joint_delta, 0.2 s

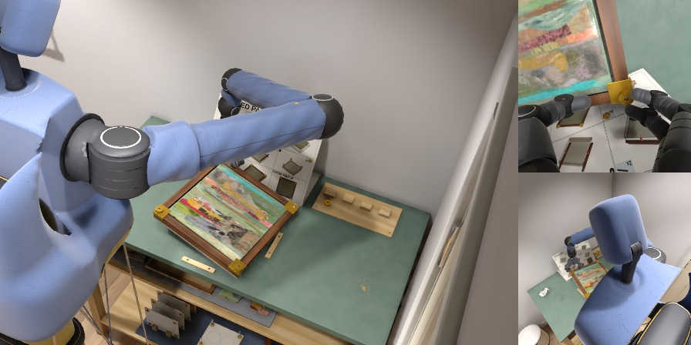R joints 81 36 -103 100 -69 -12 91, 742 -152 109, 4 5 -100, 48 88 6, 57, tips 0 -33 157, 15 50 163, -15 45 164. Torso joints 928. Base. Camera -651 -859 1571, 66 27 -70, 42 -90 5

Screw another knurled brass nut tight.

R498507493503489499501486t500498502i500452479m500458480 B500500500
